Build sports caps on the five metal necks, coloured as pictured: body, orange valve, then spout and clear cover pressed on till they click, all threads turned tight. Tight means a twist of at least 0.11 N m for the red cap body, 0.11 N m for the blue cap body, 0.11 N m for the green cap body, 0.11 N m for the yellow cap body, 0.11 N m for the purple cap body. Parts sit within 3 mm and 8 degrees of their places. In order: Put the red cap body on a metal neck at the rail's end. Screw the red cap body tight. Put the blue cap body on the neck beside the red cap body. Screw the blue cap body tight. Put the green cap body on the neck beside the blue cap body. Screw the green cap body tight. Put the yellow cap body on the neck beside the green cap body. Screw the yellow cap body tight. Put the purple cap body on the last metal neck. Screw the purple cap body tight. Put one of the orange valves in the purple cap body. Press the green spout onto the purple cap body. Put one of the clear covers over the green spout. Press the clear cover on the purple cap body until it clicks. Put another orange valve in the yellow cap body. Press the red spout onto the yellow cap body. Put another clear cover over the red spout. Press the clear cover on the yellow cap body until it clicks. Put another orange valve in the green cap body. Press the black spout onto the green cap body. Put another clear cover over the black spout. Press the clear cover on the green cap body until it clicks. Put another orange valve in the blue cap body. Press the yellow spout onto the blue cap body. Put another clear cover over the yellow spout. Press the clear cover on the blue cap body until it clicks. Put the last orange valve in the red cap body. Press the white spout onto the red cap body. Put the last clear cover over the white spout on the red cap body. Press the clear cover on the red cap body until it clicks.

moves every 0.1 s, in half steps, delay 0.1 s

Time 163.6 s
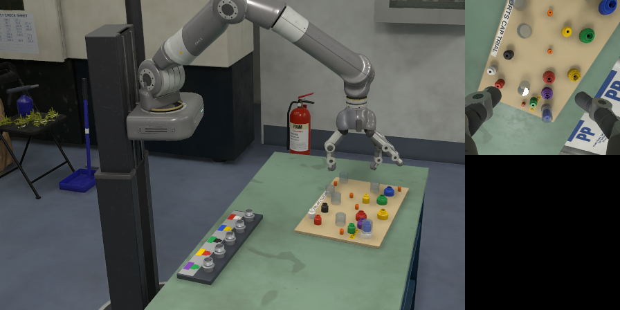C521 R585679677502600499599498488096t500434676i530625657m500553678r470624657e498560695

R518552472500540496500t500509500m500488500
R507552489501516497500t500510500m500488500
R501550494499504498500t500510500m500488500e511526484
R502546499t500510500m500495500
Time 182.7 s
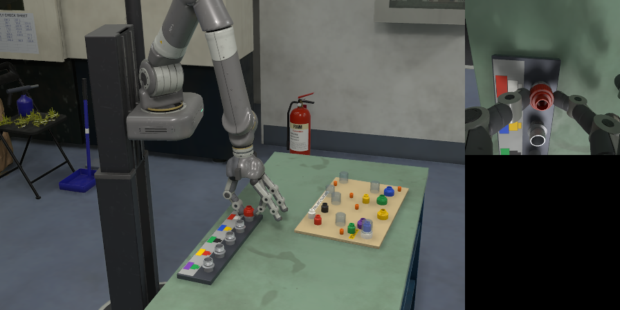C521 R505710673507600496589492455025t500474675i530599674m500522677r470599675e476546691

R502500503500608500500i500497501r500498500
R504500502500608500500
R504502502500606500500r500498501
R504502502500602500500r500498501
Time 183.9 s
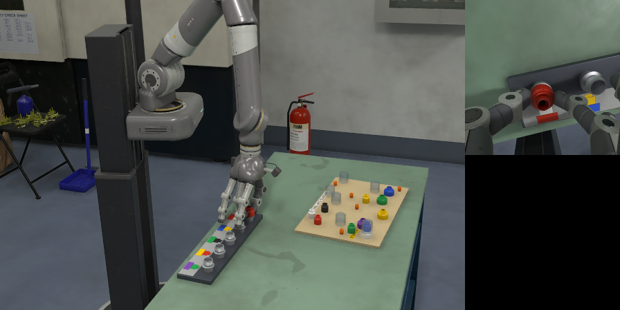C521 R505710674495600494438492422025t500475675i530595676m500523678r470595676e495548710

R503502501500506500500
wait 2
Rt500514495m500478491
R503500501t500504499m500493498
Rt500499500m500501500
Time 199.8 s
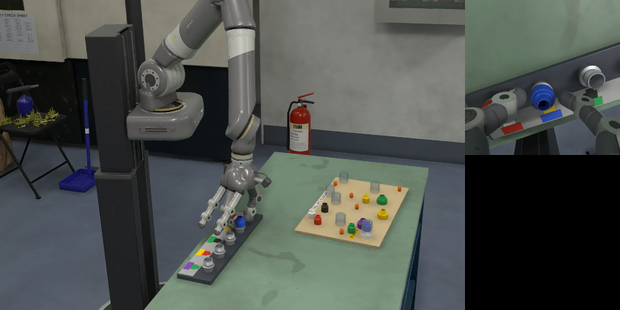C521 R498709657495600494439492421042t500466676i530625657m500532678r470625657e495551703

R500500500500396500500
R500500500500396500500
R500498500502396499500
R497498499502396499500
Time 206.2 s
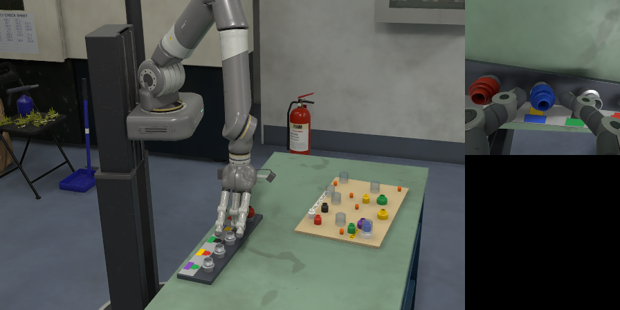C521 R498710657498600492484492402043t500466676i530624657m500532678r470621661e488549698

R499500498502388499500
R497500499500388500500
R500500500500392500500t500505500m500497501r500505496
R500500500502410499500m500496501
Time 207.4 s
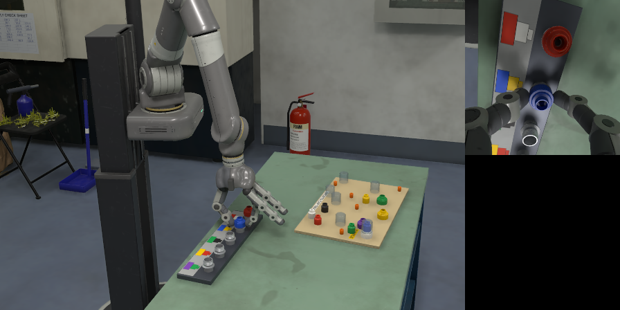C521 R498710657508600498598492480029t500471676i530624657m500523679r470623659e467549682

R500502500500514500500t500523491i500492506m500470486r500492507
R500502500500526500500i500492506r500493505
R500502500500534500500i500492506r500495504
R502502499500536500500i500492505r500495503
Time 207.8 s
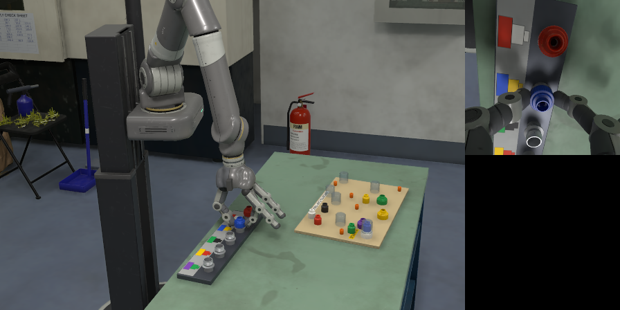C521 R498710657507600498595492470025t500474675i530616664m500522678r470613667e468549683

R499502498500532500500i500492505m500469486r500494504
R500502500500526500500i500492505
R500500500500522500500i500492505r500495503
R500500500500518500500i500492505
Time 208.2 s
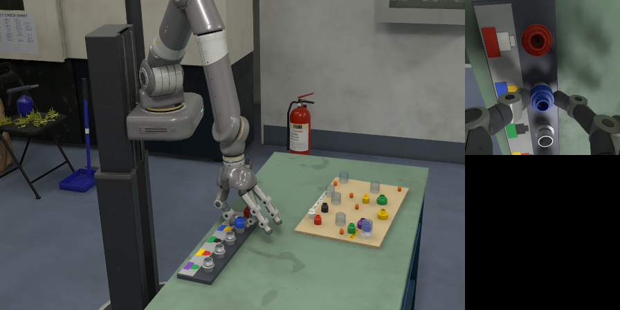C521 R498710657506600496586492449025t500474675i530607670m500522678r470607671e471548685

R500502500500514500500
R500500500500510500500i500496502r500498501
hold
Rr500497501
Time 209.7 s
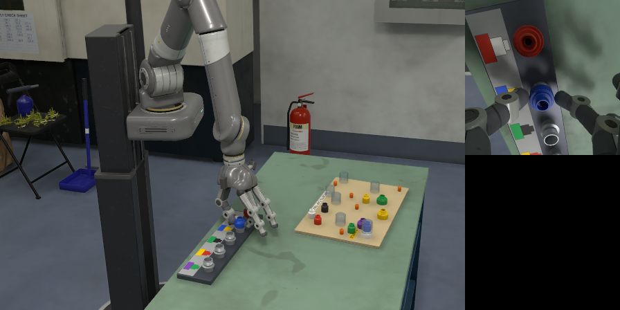C521 R498710657506600495580492440036t500469676i530600674m500528678r470603673e473548686

R500490500i500515489r500514490
R501476502i500510492r500509493
R513460506500496500500i500506495
R529448513500490500500
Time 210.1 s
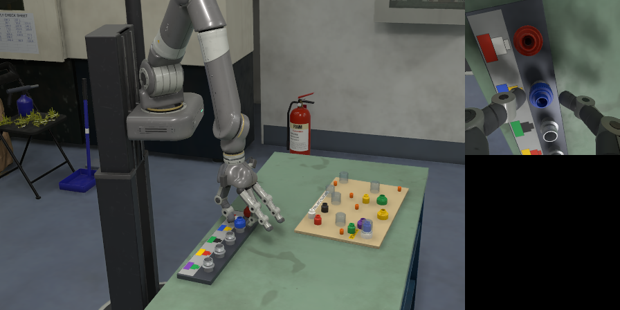C521 R498707657506600495580492440044t500466676i530621660m500532678r470622659e471546688

R559458523501478502500i500502498r500501499
R588476532499466503500e526498524
R613490538499458503500e544510515
R622496542499452503500
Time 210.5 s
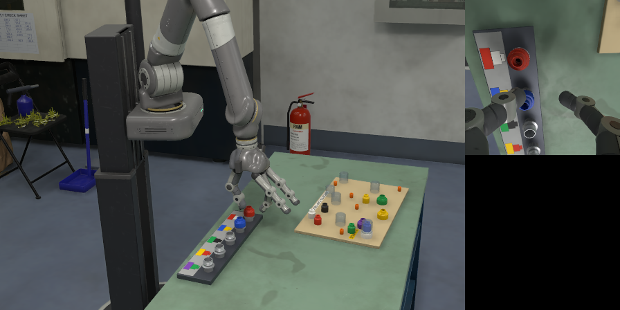C521 R510699661506600496588493454044t500465676i530624657m500532678r470624657e473542695

R624500545499452503500
R624500545501452502500
R624500545501452502500
R624500545500452500500
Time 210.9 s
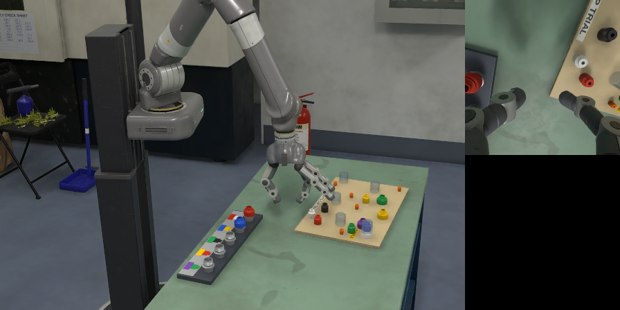C521 R538698671504600498599495489044t500465676i530624657m500532678r470624657e485547698

R625500547500452500500
R624500545500452500500
R623500544500452500500
R626500544500452500500
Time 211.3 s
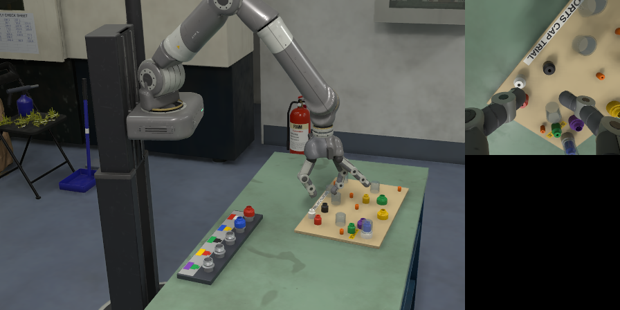C521 R565698681503600500597497526044t500465676i530624657m500533678r470624657e498556699

R624500545500452500500
R622500545502452499500
R615500542501456497500
R605502536501462497500
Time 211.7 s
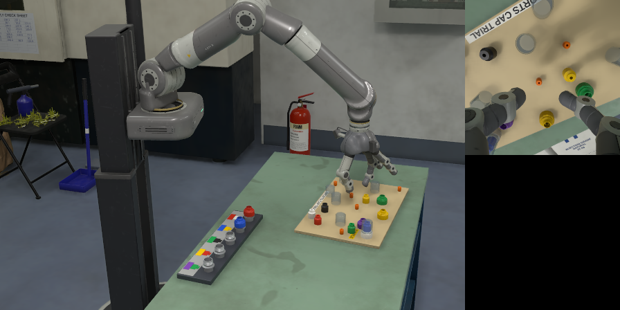C521 R592698691502600502580498559044t500465676i530624657m500533678r470624657e512571700

R578506527501472497500
R547508516501482497500
R520506506
R506504501499498498500
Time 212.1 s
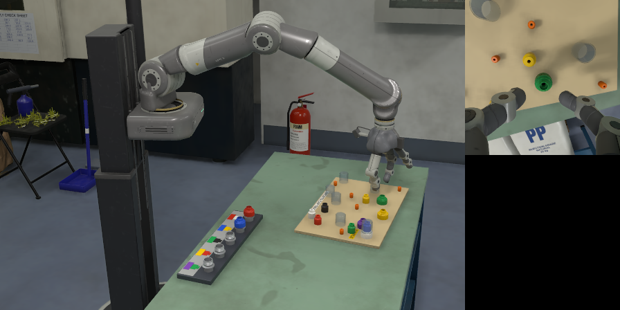C521 R610700697502600503565497576044t500465676i530624657m500533678r470624657e521585704

hold
hold
hold
hold
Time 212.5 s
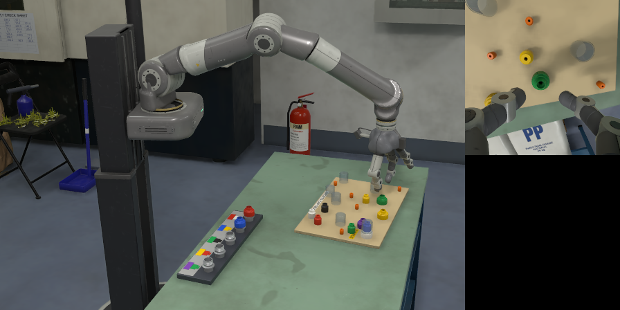C521 R611700697502600502564497577044t500465676i530624657m500533678r470624657e522586704

hold
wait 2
R502508499
R502520499
R500538500
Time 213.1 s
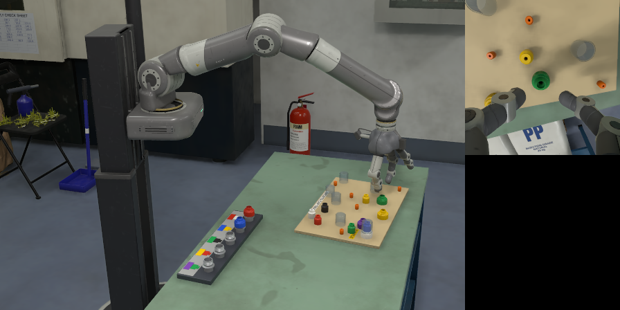C521 R611702697502600502564497576044t500465676i530624657m500533678r470624657e522586704

R500548500
R498546501
R500536500t500504500m500495500
R500524500t500505500
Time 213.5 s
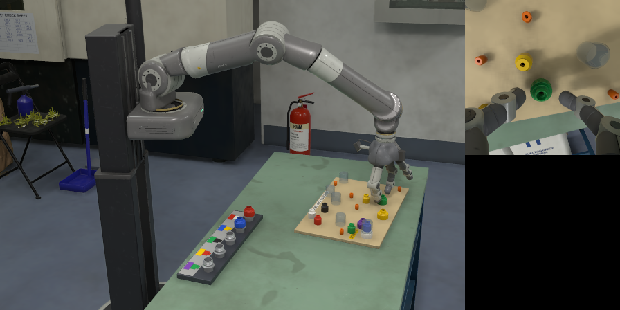C521 R611711697502600503564497577044t500466676i530624657m500532678r470624657e524591704

R500514500t500505500m500495500
R500508500t500505500m500495500
R500506500t500505500m500495500
Rt500505500m500495500
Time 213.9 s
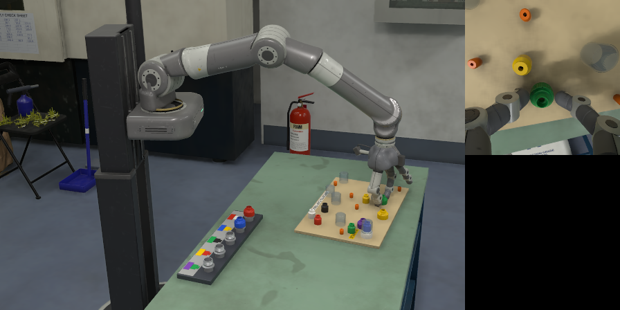C521 R611714697502600502564497576032t500471676i530624657m500526678r470624657e525594704

Rt500500501m500499500
Rt500504499i500498502m500492498r500498502
Rt500509497i500495505m500485495r500493506
Rt500513495i500493506m500480492
Ri500492506m500482493r500492506
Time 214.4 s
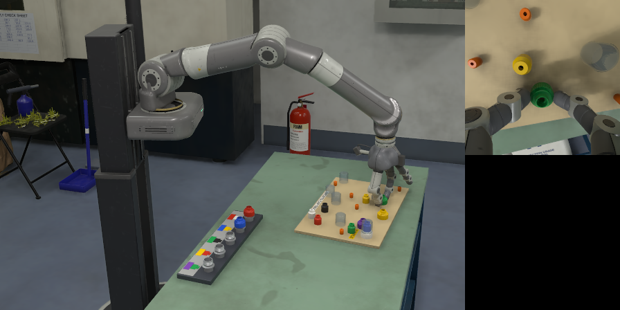C521 R611714697502600502564497576028t500473676i530623658m500523678r470622659e525594704

Rt500513496i500492506m500481493r500492506
Ri500492506r500492506
Ri500492505r500492505
Ri500492505r500492505
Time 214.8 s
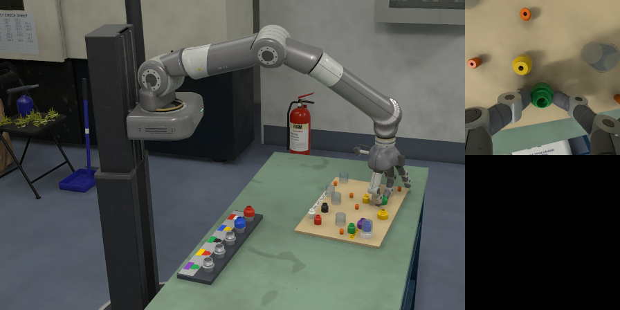C521 R611714697502600502564497576026t500473675i530613666m500523678r470613667e525594704

R500500500t500514496i500492505m500480493r500492505
R500490500t500515495i500492505m500479492r500492505
R497476499i500492505r500493504
R486452492m500478492r500496502
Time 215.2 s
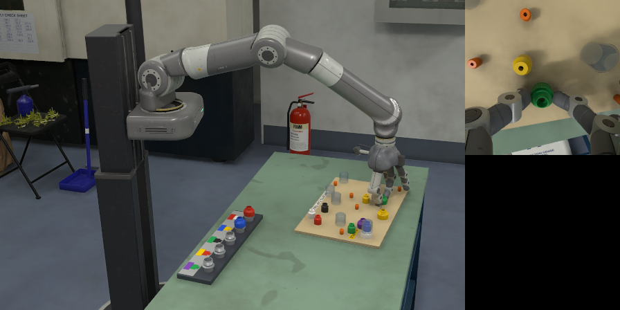C521 R611713697502600502564497577026t500474675i530603672m500523678r470603673e525594704

R470434486
R442430470500502500500i500499500r500498501
R415440458501504502500e436414464
R395460447501506502500
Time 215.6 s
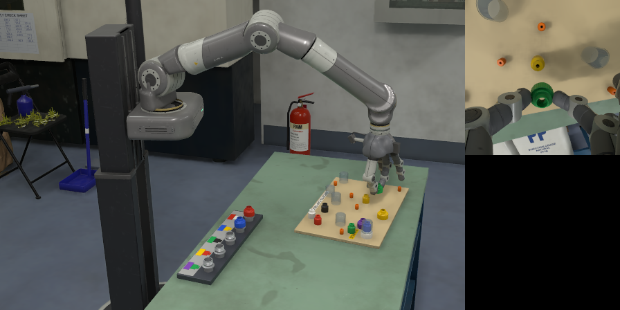C521 R604701694503600502565497576026t500474675i530598676m500523678r470599675e518580701

R384480442501506502500i500498500r500499500
R380494443501506502500
R380500443i500497501r500499500
R380500443499504503500r500498501
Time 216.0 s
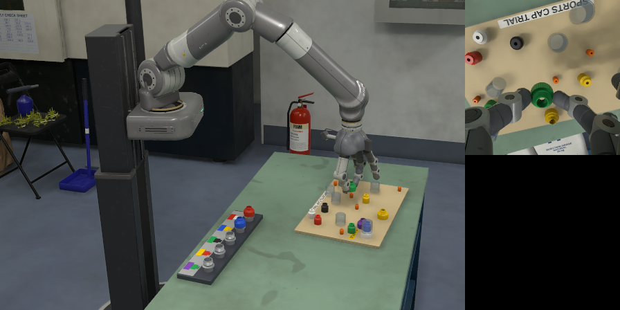C521 R579695682503600502568496573026t500474675i530596676m500523678r470597676e502564693

R382500441499506503500
R382500441499506503500
R382500441501506502500
R383500443501506502500
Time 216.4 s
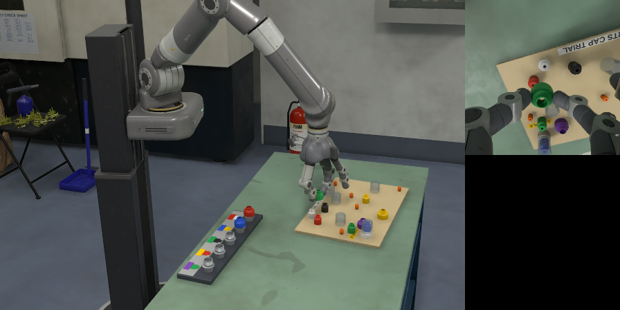C521 R553696669503600502571497571026t500474675i530594676m500523678r470595676e487554688

R383500443
R381500444498504501500
R382500441498506501500
R382500441499506503500
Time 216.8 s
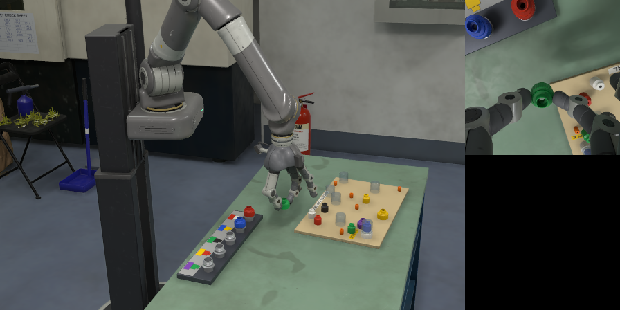C521 R527696657503600501573497568026t500474675i530594676m500523678r470595676e472548685

R383502443501506502500
R392502447500506500500
R403504454
R432506467499502503500
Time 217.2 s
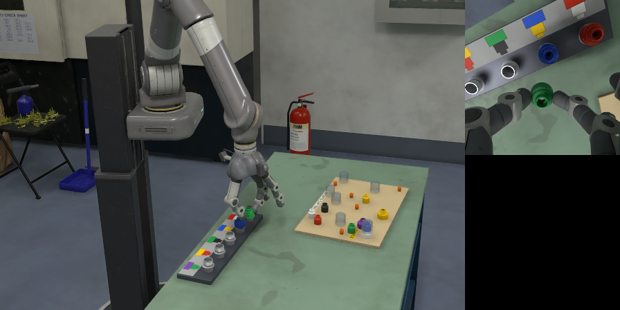C521 R502696644503600501576497565026t500474675i530594676m500523678r470595676e457546681

R461508482499502503500
R484508493
R496506498
hold
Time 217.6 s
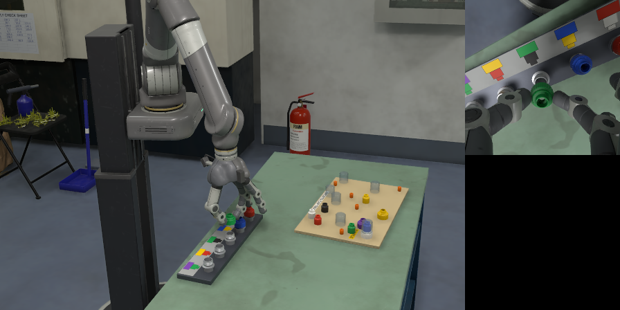C521 R491697639502600501577498564026t500474675i530594676m500523678r470595676e452546679

hold
hold
R498508501t500515495
R498518501t500516495
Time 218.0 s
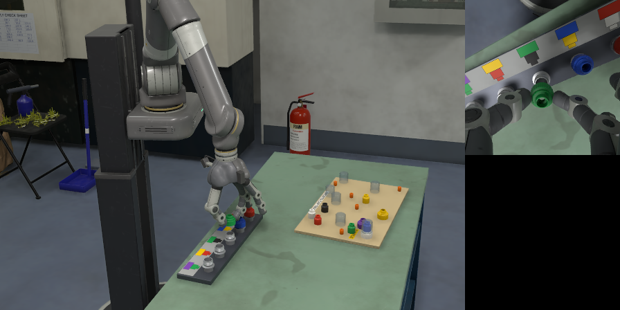C521 R491698639502600501577498564026t500474675i530594676m500523678r470595676e452547679

R501530502499500498500m500477491
R501538502
R500536500
R499526498
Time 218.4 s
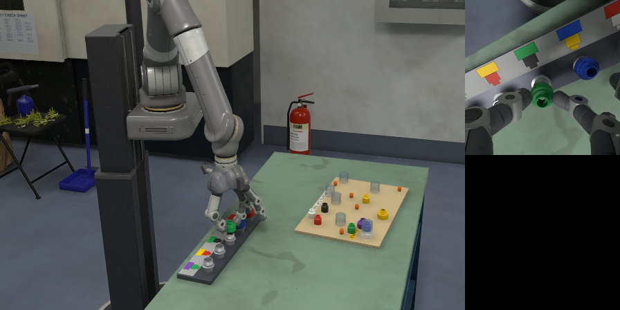C521 R491704640502600501577498564026t500474675i530594676m500523678r470595676e454550676

R500516500
R501510502500504500500
R500504500500526500500
R500504500500552500500
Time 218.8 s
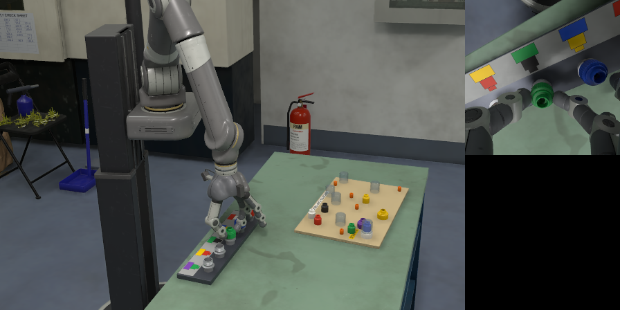C521 R491708639502600501578498563026t500474675i530594676m500523678r470595676e456552673

R501504502500582500500
R501502502500602500500
R503502501500610500500
R503502501500612500500
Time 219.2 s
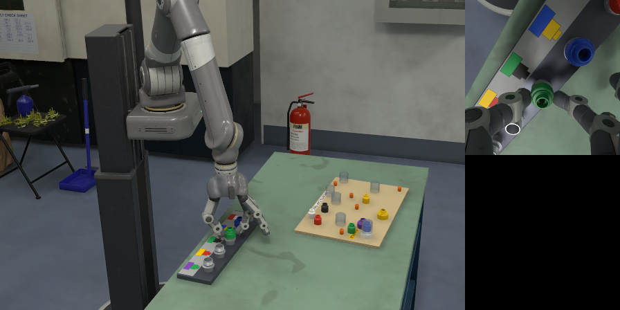C521 R491708639502600499599498511026t500474675i530594676m500523678r470595676e462551677

R503502501500612500500
R503502501500612500500
R502502499500612500500
R502502499500612500500
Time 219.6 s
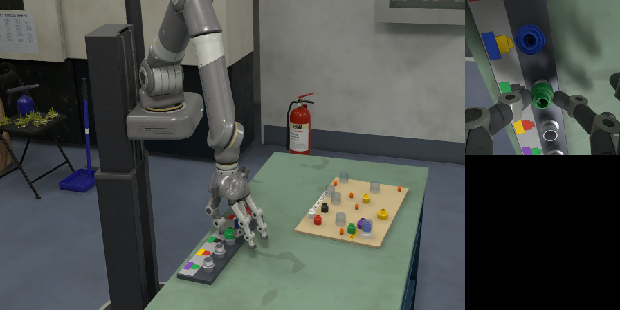C521 R491708639501600498574498433026t500474676i530594676m500523678r470595676e472551682

R503500501500612500500
R502500499500612500500
R502502499500612500500
R502500499500612500500e539512521
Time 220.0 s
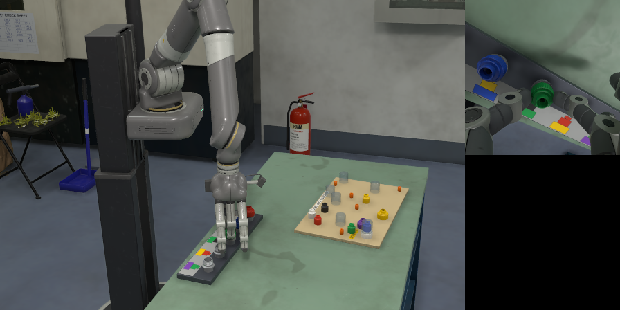C521 R491708639499600498499498400026t500474676i530594676m500523678r470595676e482552687

R502500499500612500500
R502500499500612500500
R502500499498610501500
R502500499498610501500
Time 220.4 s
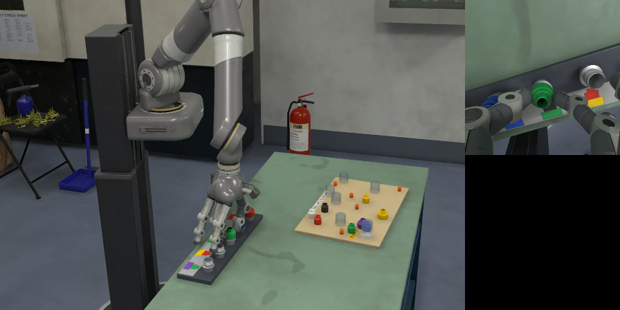C521 R491708639498600500424499435026t500474676i530594676m500523678r470595676e491555692

R502500499500610500500
R502500499500610500500
R500500500500610500500
R500500500500606500500
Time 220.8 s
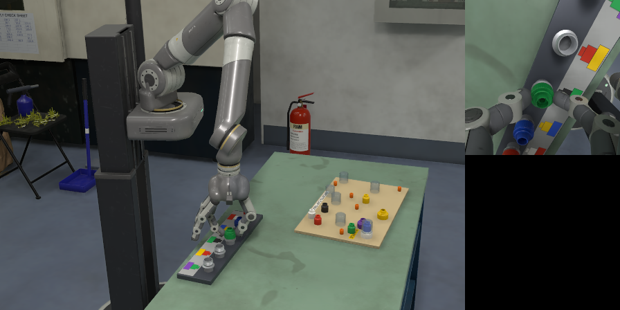C521 R491708639498600502401498514026t500474676i530594676m500523678r470595676e501560697

R500500500500588500500
R500500500498568501500t500512496m500482494
R500500500498548501500t500504499m500494498
R500500500500532500500t500499500m500501500
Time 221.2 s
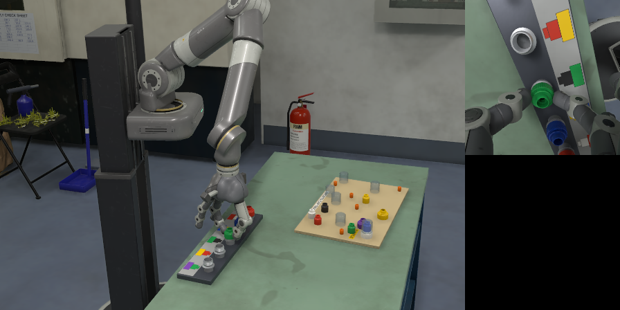C521 R491708639500600502432498574026t500474676i530594676m500523678r470595676e509566702

R500500500500518500500t500498500m500502500
Rt500497500m500502500
Rt500496500m500503500
Rt500494500i500514493m500506500r500514492
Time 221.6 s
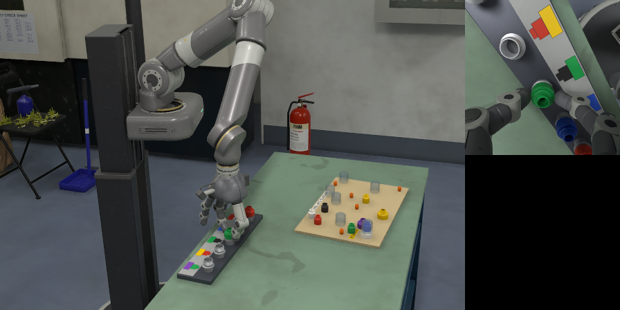C521 R491708639500600502445498584031t500472676i530594676m500526678r470595676e511568703

Ri500517491r500522487
R500500500500496500500i500517490m500503500r500523486
R500500500500476500500i500516489r500516489
R500500500500450500500i500514490r500509492e478482483
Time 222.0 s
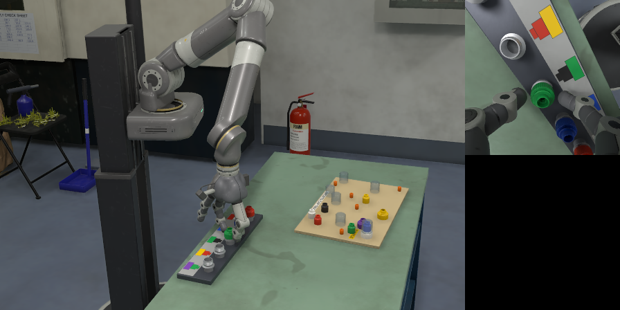C521 R491708639500600502444498583042t500467676i530610668m500532678r470614665e511567703

R500502500501422502500i500510492r500505495
R500502500502402503500i500505495r500503497
R501502502501392506500r500503497
R503502501500390507500r500503497
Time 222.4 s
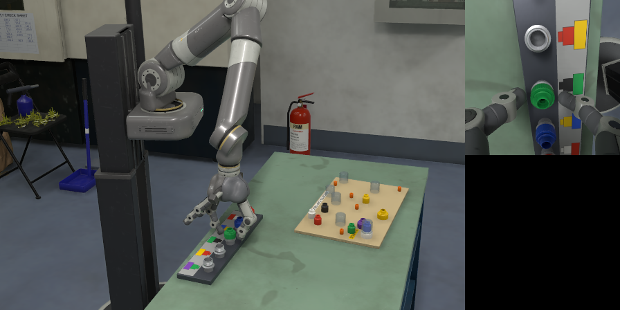C521 R491709639497600502409497541042t500466676i530623658m500532678r470619662e505563700

R501502502499390506500i500501499r500503497
R500502500498390504500r500503497
R498500501498392501500i500501500r500507494
R500498500500392500500r500507494
